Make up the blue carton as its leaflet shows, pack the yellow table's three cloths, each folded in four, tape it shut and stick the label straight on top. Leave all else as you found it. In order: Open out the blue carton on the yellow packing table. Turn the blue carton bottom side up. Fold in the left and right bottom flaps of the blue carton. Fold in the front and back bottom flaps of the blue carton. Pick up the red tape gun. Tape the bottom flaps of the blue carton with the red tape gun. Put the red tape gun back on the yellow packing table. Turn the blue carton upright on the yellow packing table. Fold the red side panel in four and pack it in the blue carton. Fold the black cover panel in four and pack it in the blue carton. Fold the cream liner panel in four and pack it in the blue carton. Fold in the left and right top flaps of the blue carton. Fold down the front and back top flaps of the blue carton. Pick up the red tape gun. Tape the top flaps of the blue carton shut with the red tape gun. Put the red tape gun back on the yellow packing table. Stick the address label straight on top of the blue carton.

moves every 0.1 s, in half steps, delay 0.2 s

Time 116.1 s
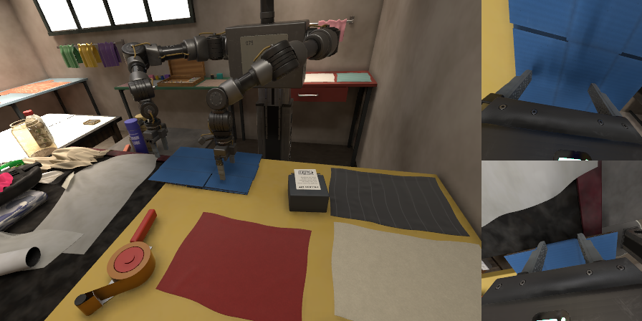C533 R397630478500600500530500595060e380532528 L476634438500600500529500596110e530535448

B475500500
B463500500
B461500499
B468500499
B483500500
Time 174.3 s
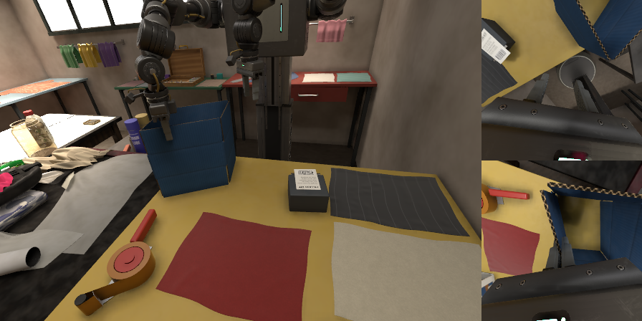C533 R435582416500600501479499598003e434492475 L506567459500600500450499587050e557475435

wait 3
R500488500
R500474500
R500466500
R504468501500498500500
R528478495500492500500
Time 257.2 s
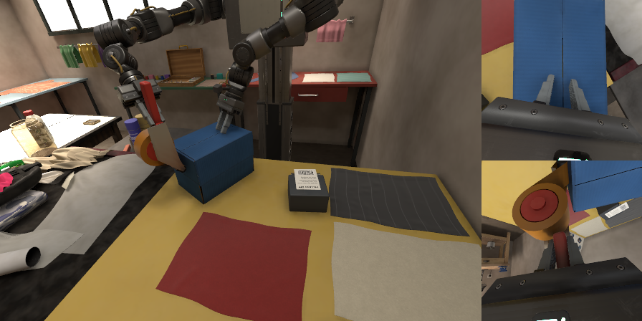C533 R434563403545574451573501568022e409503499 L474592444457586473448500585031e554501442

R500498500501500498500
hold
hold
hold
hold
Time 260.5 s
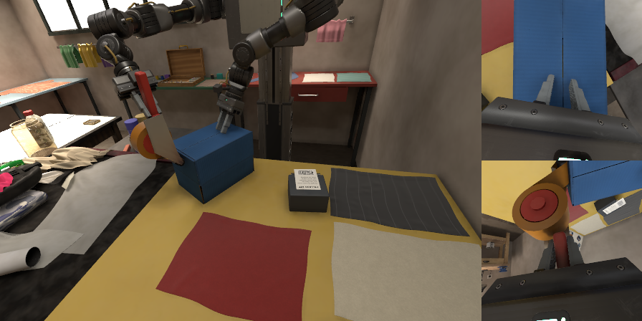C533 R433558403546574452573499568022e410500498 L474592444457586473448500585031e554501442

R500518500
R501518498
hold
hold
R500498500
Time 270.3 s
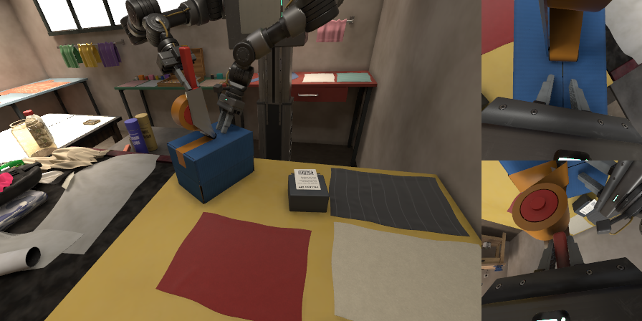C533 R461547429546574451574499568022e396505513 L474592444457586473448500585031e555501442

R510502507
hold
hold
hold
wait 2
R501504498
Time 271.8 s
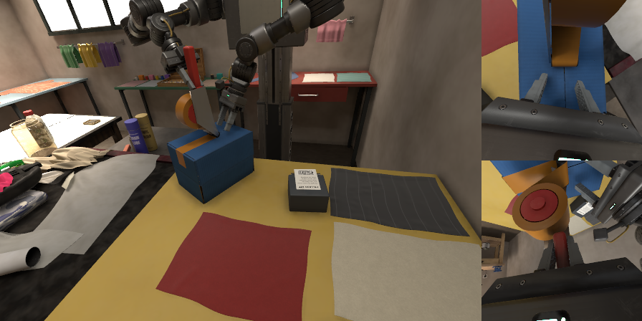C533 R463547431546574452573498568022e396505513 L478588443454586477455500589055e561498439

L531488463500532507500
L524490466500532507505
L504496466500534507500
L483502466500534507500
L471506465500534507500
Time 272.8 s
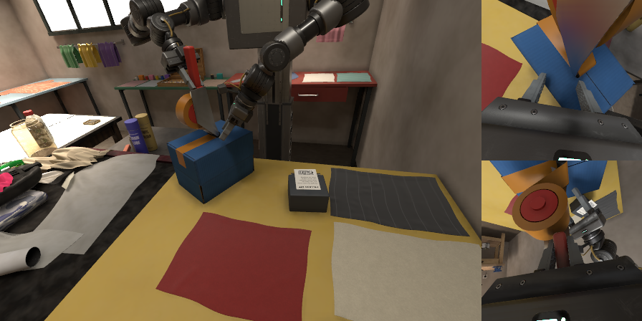C533 R463547431546574452573498568022e396505513 L476587425440579510514498599060e570500436

L474510479499522504500
L474518491
L476522500
L478520499
L488514499
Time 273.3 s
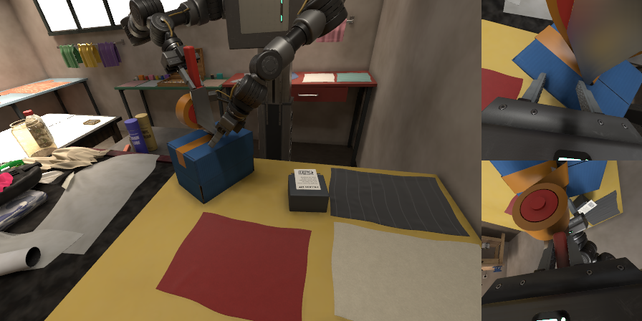C533 R463547431547574452573498568022e396505513 L469591420440577520530499595060e558505441

hold
hold
hold
L498506499
L498510499
L500512500
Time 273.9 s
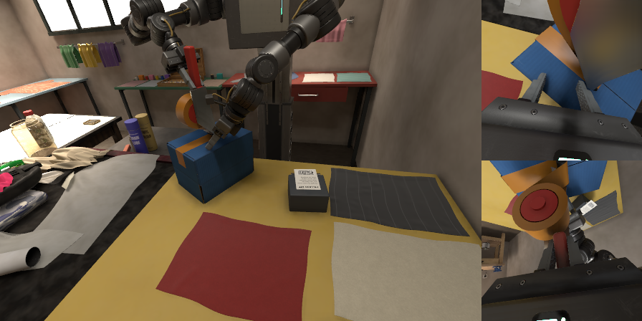C533 R463547431546574452573498568022e396505513 L468592420439577519530499595059e556507442

hold
R498504496
L500514500
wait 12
R499504494 L501514498
R500504493 L502514497 B499500498
R501504491 L505514493501498498500 B498500496
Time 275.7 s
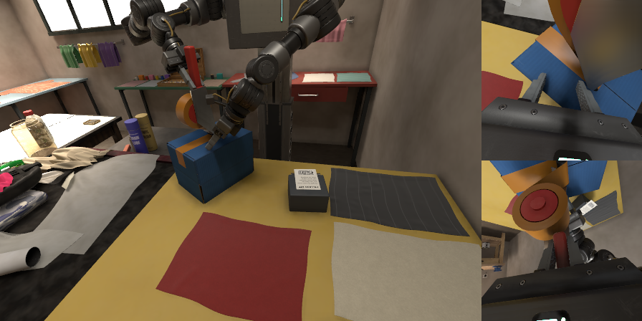C533 R463547431546574452573499568022e396505513 L468592420439577519530500595059e556508442

R503504490500498500500 L506514492 B498500493
R502504487 L505514489 B497500491
R503504482499498502500 L507516487502498497500 B496500489
R508504479499498502500 L510516483502496497500 B496500487
R511504474499496502500 L512516479501494498500 B495500485
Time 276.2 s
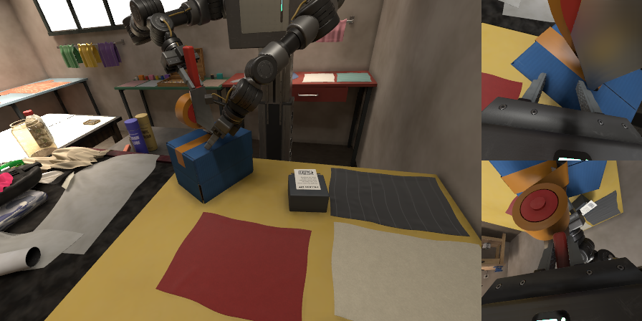C533 R462547432546574451574498567022e397505516 L467592421439577520531500595059e555508443

R514504470499494502500 L516516474 B494500483
R516504467499494502500 L520516472501494498500 B493500482
R520502465499494502500 L522516469501494498500 B493500481
R522502462499494502500 L526514467501492498500 B493500479
R526502460499494502500 L527514465501492498500 B493500478
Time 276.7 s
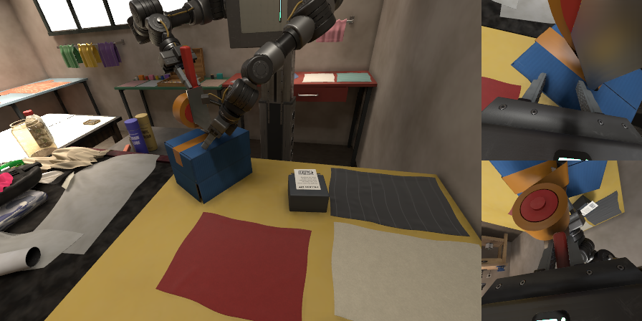C533 R459547433545574450575498566022e400505521 L464592422439577521533500595059e552508443

R528502458499492502500 L531514463501492498500 B492500477
R530502458499492502500 L534514463501492498500 B491500476
R533502457499492502500 L537514462501490498500 B491500476
R534502456499490502500 L537514462503490500500 B491500476
R535502454500490500500 L538514461504490498500 B491500476
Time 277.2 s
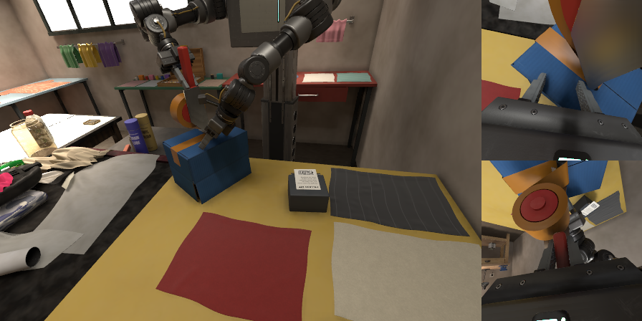C533 R457547434544574449576499565022e407503526 L462592423440577521534500594059e551508442

R535502454500490500500 L541514460502490497500 B491500475
R535502454499492502500 L540514462501490498500 B492500475
R535502454499492502500 L540514462501492498500 B492500476
R535502454499490502500 L538514461503492500500e525500489 B492500477
R535502454499490502500 L540514462503490500500e529498487 B492500478
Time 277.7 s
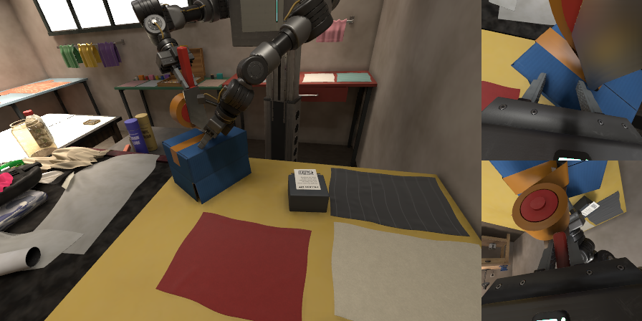C533 R457547434544574449576498565022e417499530 L461592423440577521534500594060e550507441

R534502456499492502500 L540514462501490498500e531502488 B492500479
R533502457500492503500 L538514464502490497500 B493500480
R534502460500492503500 L539514466502492497500 B493500482
R531502463500492500500 L538514468501492498500 B494500484
R530502465499492502500 L538514471501492498500 B494500485
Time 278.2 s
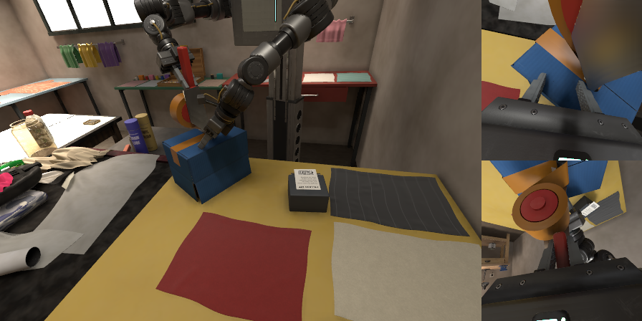C533 R457547434545574450576498565022e431494530 L461592423440577521533500594060e551506440

R528502468500494503500e558478463 L535514476502492497500 B495500487
R525504471500494503500e558482468 L532514479502494497500 B496500489
R523504475 L532514483502494497500 B497500491
R521502478499496502500 L530514485502494497500 B497500493
R517502483499496502500 L527516490 B498500496
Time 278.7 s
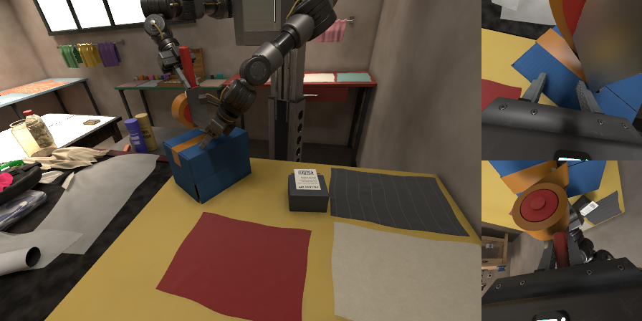C533 R459547433546574451575498566022e445490528 L463592422439576521532500595060e553506439

R515504486499496502500 L525516493502496497500 B499500498
R513504489 L521516498
R510504490500498503500 L520516500
R506504492e526502491 L517516500502498494500
R503504495
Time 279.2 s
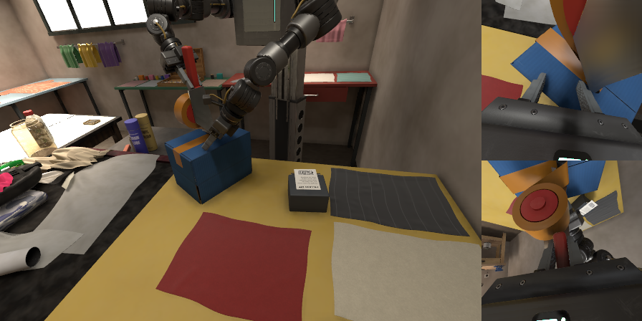C533 R462547431546574451574498568022e453489526 L465592420438576520531500595060e556506438

hold
hold
hold
R511508505499502502500e469504512
R520504514497500505500e439512527 L508516503
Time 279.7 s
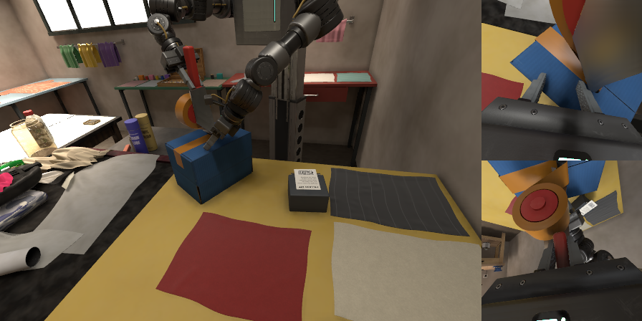C533 R462547431546574451574499568022e455490525 L466592420438576519530500595060e556505438

R523502519494498508500e427532534
R518500520493498507500e427542536
R516500519493498507500
R519498518493500507500
R522498518493500507500 L508516503
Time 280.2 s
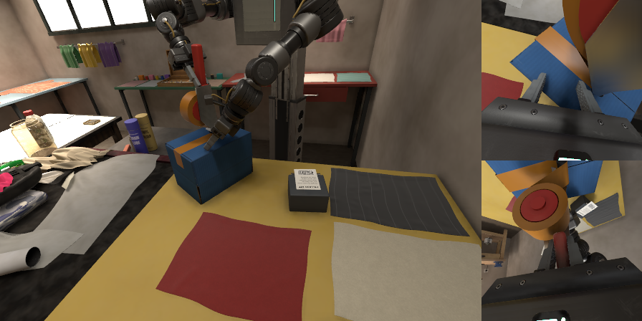C533 R467547435542574448573506568022e439496533 L466592420438576519530500595060e556505438

R520498517493500507500
R520498517493500507500
R522498518493500507500
R522498518493500507500
R523500516493498507500
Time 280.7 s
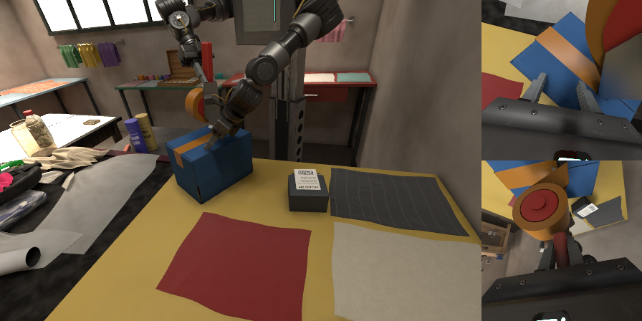C533 R472546440537573443573516567022e432502539 L466592420438576519530500595060e556505438

R522500518493498507500
R522502518491498509500
R522502518491500509500
R522502518493500507500
R523502516493500507500
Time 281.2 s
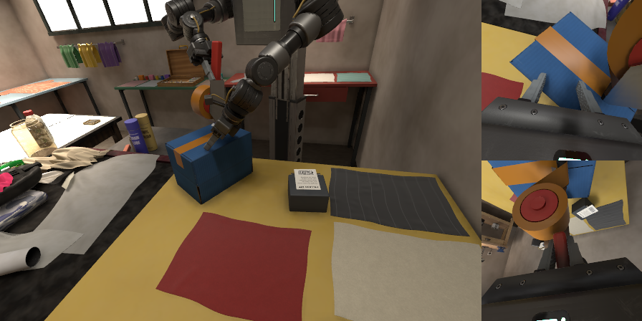C533 R478546445531572438571526565022e428506542 L466592420438576519530500595060e556505438

R523502516491500509500
R522502518493500510500
R520502517494500508500
R513500509495498504500
hold
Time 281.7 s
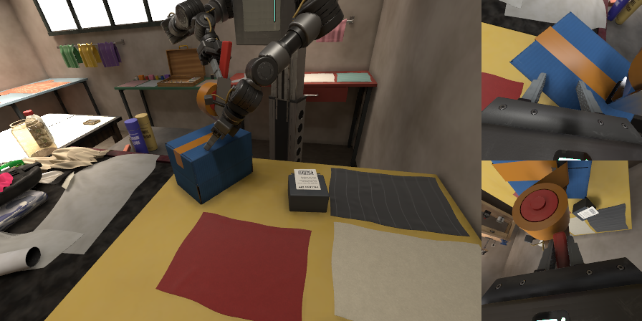C533 R483547450526570433569535563022e427509544 L466592420438576519530500595060e556505438

hold
hold
hold
R508502506497500505500
R517504514494500508500
R522506518491500509500
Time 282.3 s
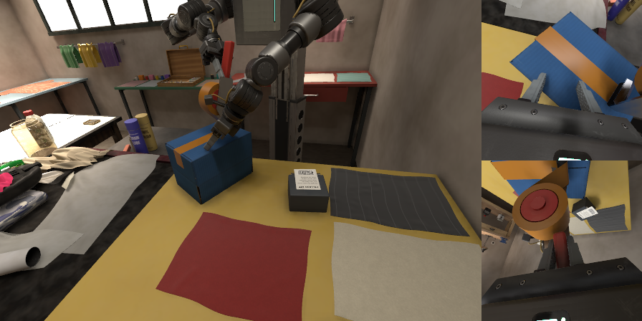C533 R484547451526569433569536564022e427510544 L466592420438576519530500595060e556505438

R522508518491500509500
R522508518491500509500
R522508518494500508500
R522508518494500508500
R522508518493500507500
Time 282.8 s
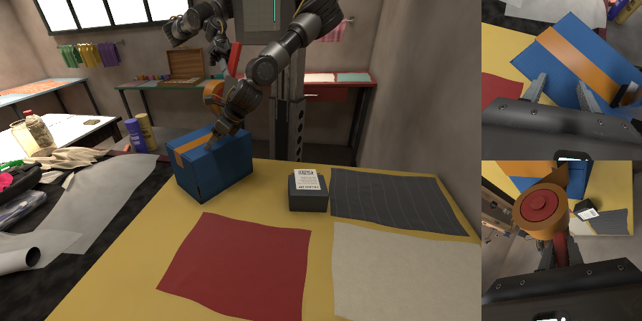C533 R489548456520566427565546560022e427513545 L466592420438576519530500595060e556505438

R522508518493500507500
R520508517495500507500
R521510515494498508500
R521512515493498507500
R521512515493500507500
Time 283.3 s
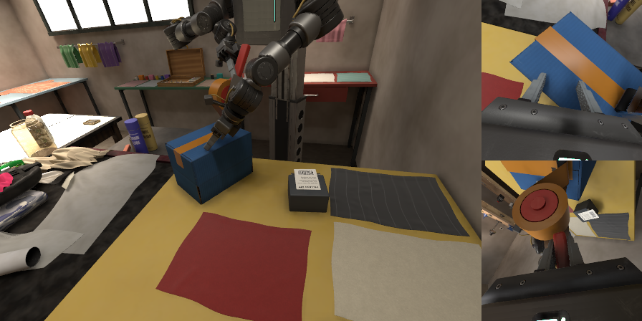C533 R495550461515562423561555556022e429516544 L466592420438576519530500595060e556505438

R520510517495500507500
R521510515497500505500
R520510514495500507500
R521512515494500505500e511508495
R518510516494500505500
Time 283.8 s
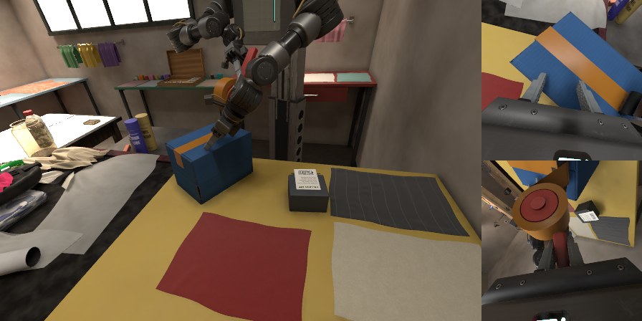C533 R500552465510557418556564552022e432519543 L466592420438576519530500595060e556505438

R520510517495498507500
R518510513495498507500
R511508508
hold
R501502498501500498500
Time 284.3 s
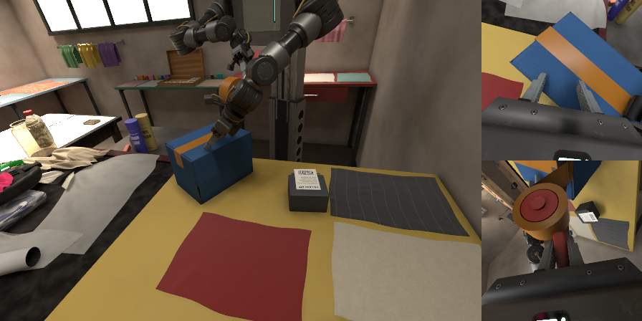C533 R505554470507552415551571548022e434522542 L466592420438576519530500595060e556505438

hold
R500502497
R501502498500500500500
R503504502
R507506505499500502500
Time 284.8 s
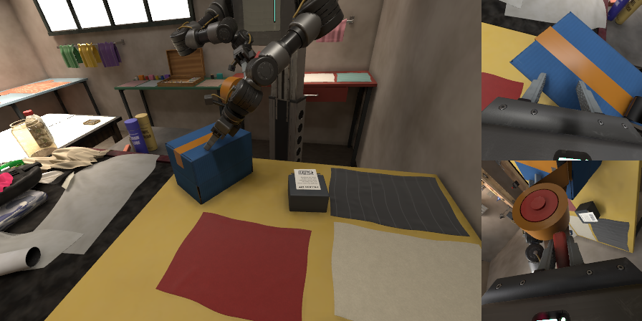C533 R505554470507552415551571548022e434522542 L466592420438576519530500595060e556505438

R508506506498500503500
R508506506
R508506506499500502500
R508508506499500502500
R509508504498500503500
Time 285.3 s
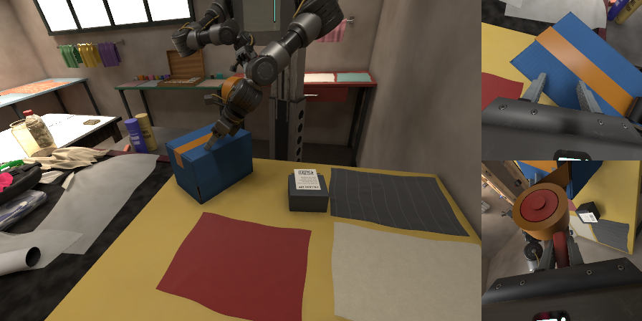C533 R506555472505550414549574546022e436523542 L466592420438576519530500595060e556505438

R508508503499500502500
R507508505499500502500
R508508506499500502500
R508508506499500502500
R509508504499500502500
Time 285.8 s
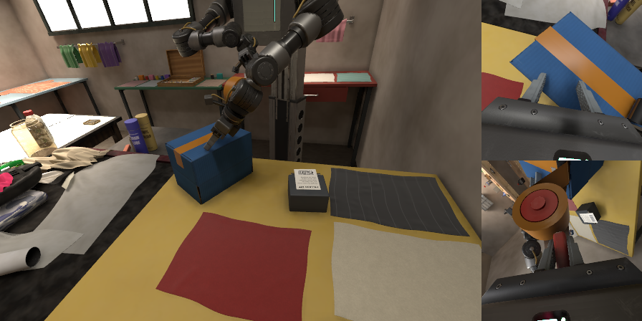C533 R509556474503547412547577543022e437522541 L466592420438576519530500595060e556505438

R508508503499500502500
R508508503499500502500
R507510505499498502500
R507510505499500502500
R505510503500500500500
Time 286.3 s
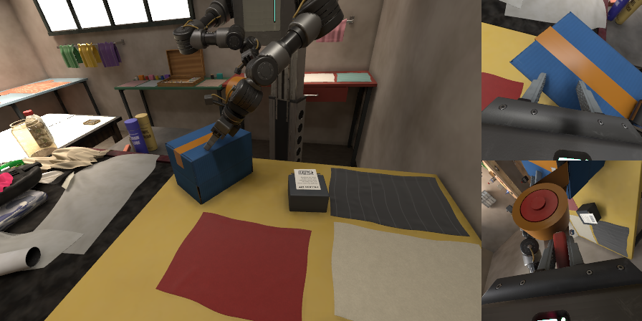C533 R511558476502544410544580541022e439518538 L466592420438576519530500595060e556505438

R505510503500500500500
R503512502
R502510501500500500500 L507518505
R500508497
R498510496
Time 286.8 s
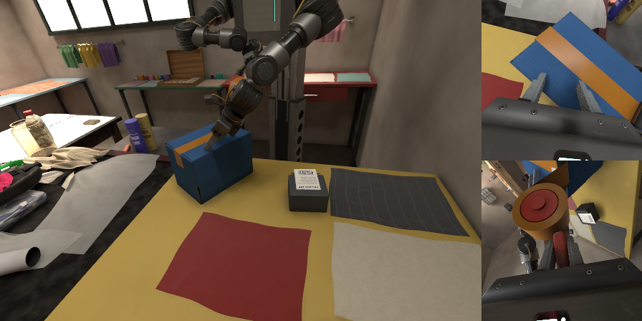C533 R513560477502544410543581540022e441515536 L466592420438576519530500595060e556506438

R498512496
R496514495
R496516495 L506518502
R494518491
R493522490
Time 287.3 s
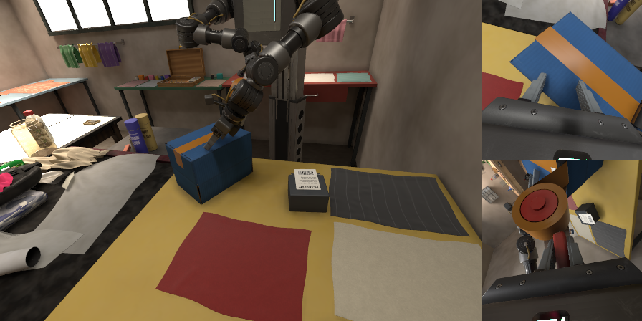C533 R513561478501542409541582539022e443511533 L467592420438576519530500596060e556506438

L504520501
R489518487
hold
hold
R491514489 L503522500
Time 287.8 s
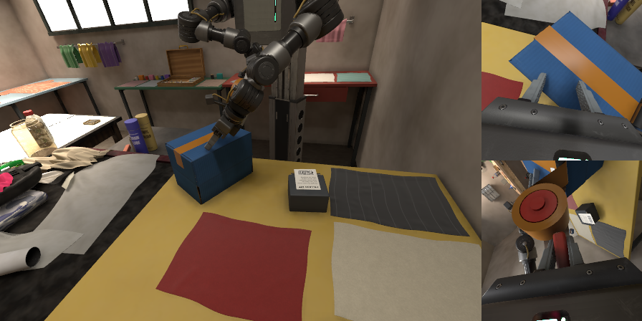C533 R514562479501541409541583538022e445508531 L467592420438576519530500596060e556506438

R493510490
R494506491
R495502494 L503520500
R493498495
R500490500 L502518501
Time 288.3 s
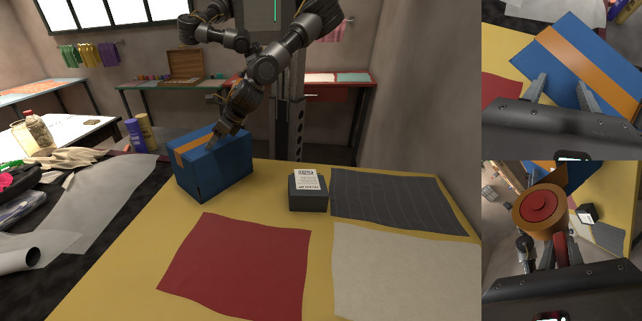C533 R514562479502544410542581540022e442514534 L467592420438576519530500596060e557506437

hold
L502516501
hold
hold
hold
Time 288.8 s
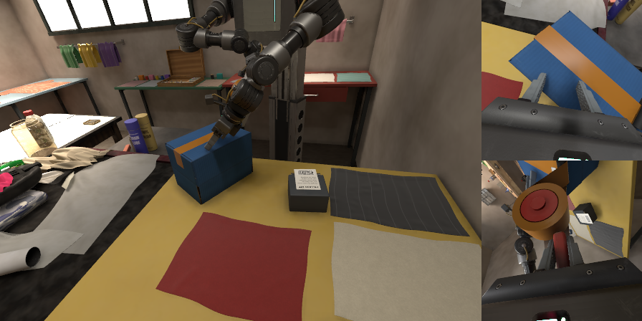C533 R514561479502544410543581540022e442517536 L467592420439576519530500596060e557505437

R500502497
R500506497
R498508496496500502500
R496508495
R495508497497500505500 L503516500
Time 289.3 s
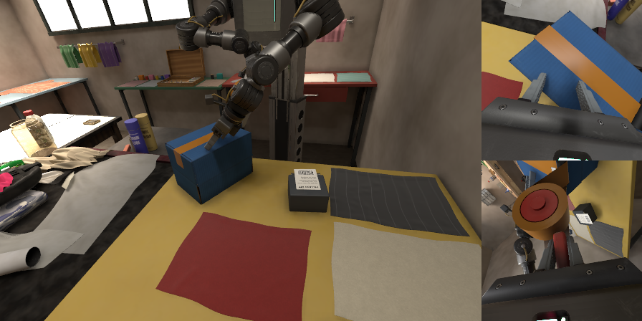C533 R514563479502544410543581540022e443513534 L467592420439577519530500596060e557505437

R495508497
hold
hold
hold
hold
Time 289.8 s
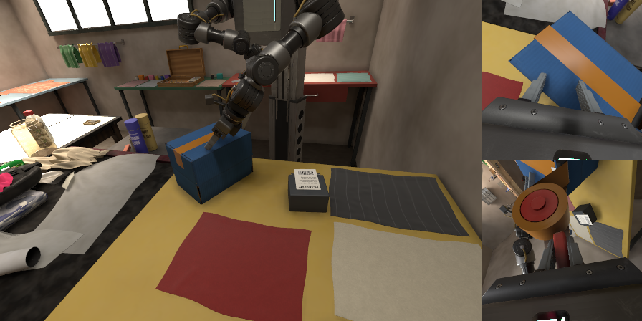C533 R514564479501543410543581540022e444509532 L467592420439577519530500596060e557505437

R495500494
R493500493
R491500491
R491500491
R493504493
R493510493
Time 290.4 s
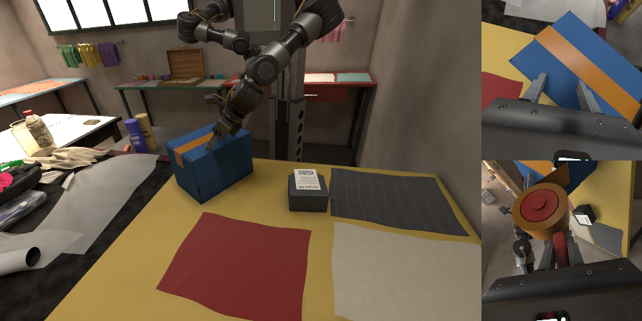C533 R514565478502544410543580541022e444508532 L467592420439576519530500596060e557505437

R495514494
R495514494
R495514494
R495512494
R493508493
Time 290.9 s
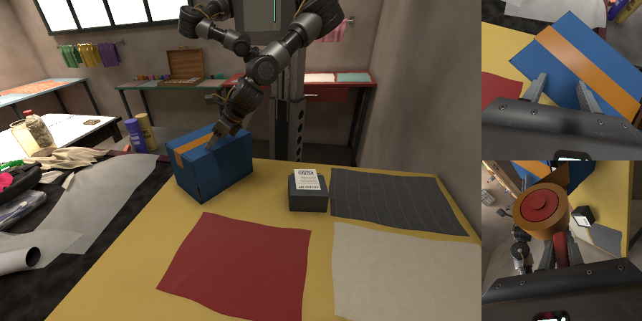C533 R514568478502544410543581540022e449503529 L467592420438576519530500596060e557505437

hold
hold
hold
R495504494
R493510493
R493514493
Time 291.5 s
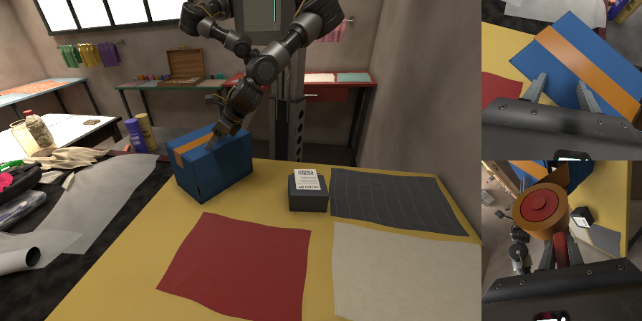C533 R514570478502544410543580541022e450501528 L467592420438576519530500596060e557505437

R493514493
R493516493
R493516493
R493514493
R493514493
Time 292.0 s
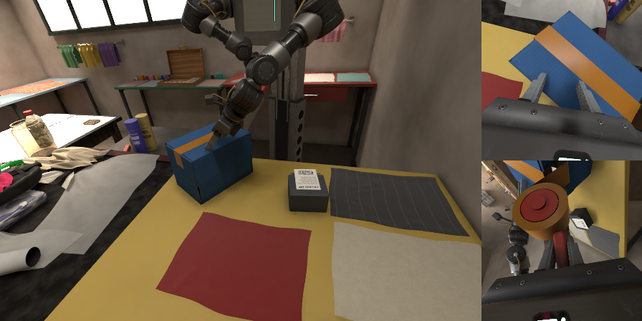C533 R513574478502544410544580541022e456498525 L467592420438576519530500596060e557505437

R493516493
R493514493
R492508494
R493502493
hold
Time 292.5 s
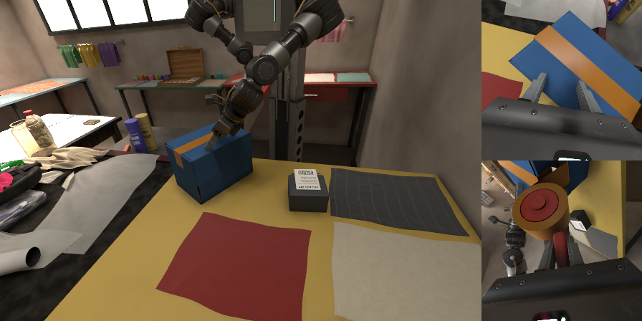C533 R513578478502544410544580541022e460497524 L467592420438576519530500596060e557505437

hold
hold
R487494488499502502500
R482486484502500497500
R480482480505500493500e471476509
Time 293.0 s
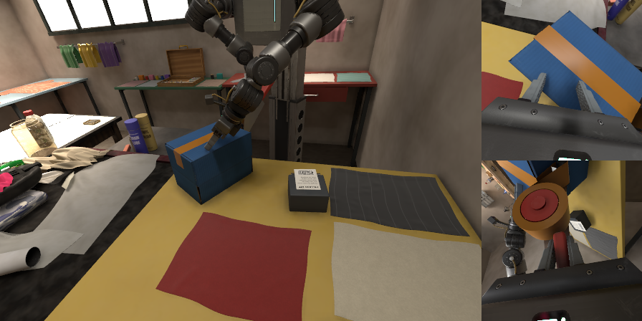C533 R513578478502545410544580541022e459497524 L467592420438576519530500596060e557505437

R480480480505500493500
R480482480505502493500e460496515
R480480480506500495500e457496519
R478482479507500493500e451504524
R476482478507500490500e449512530
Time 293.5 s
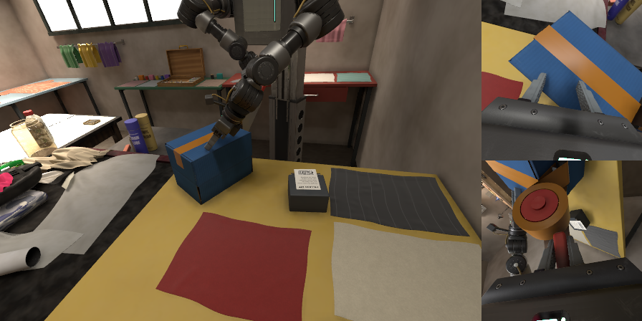C533 R510574475507552415552571548022e448494528 L467592420438576519530500596060e557505437

R476482478507502490500e451516527
R476484478507502490500e460506521
R481490482502500497500e477498511
R486496485498500503500
hold
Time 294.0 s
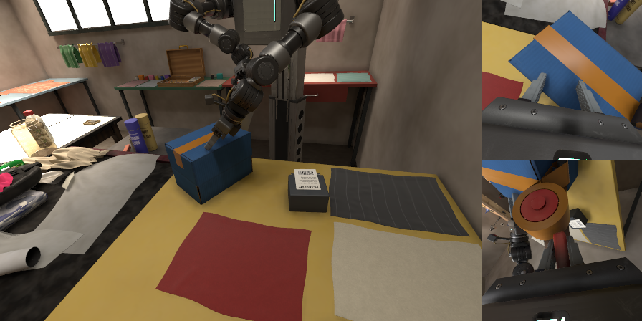C533 R506570472514560421560559555022e437496534 L467592420438576519529500596060e556506438

hold
L503518502
hold
hold
R493500490e494522505
Re478560521
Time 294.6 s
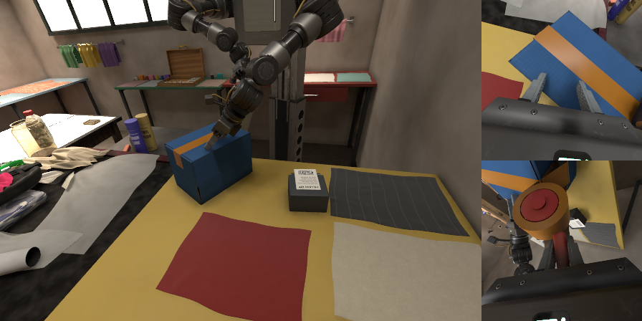C533 R506570471514561422560558556022e436496534 L467592420438576519529500596060e556506438

Re473590535
Re475600541
Re483604544
Re492602546
R491500489e502600546
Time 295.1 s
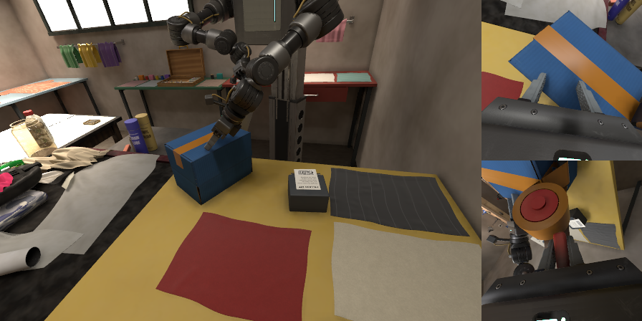C533 R506570471514560421559559555022e431516542 L467592420438576519529500596060e556505438

Re511598547
Re518596547
Re525590547
Re533588546
Re539582545
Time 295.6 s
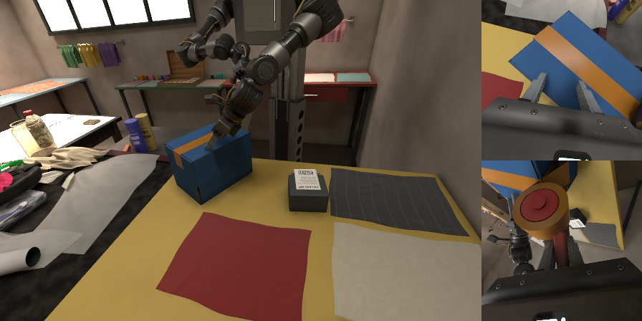C533 R506570471514560421559559555022e436541554 L467592420438576519529500596060e556506438

R493500493e534562534
R498498499e518532520
R503498502e504510508
R510496507e499500502
R515496510496500502500e502502501
